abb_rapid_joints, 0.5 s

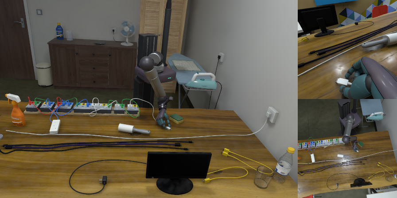R joints 42 81 22 122 5 -76 33, 471 -113 763, 65 22 -72, 32 -95 0, 11, tips 16 28 125, 16 66 125, 7 43 74, -10 40 66, -22 39 59. Torso joints 734. Base. Camera 1583 -970 1647, -77 47 -43, 49 87 7
MoveAbsJ [42.3,81.2,22.4,121.8,5.0,-76.1,32.8], vmax, fine, tool0;
g_MoveTo 11.2;
Set_thumb [16.3,28.3,124.6];
Set_index [15.5,65.8,125.4];
Set_middle [6.5,43.2,74.0];
Set_ring [-10.1,40.4,65.9];
Set_little [-21.6,39.3,59.3];
Set_torso [734.1];
Set_base [0.0,0.0,0.0];

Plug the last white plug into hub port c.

MoveAbsJ [42.3,81.3,22.4,121.7,5.1,-76.0,32.8], vmax, fine, tool0;
g_MoveTo 0.0;
Set_thumb [14.6,36.0,124.9];
Set_index [15.7,57.8,125.6];
Set_middle [6.6,43.2,73.5];
Set_ring [-10.3,40.8,66.1];
Set_little [-21.4,39.3,58.7];
Set_base [0.3,0.1,0.0];
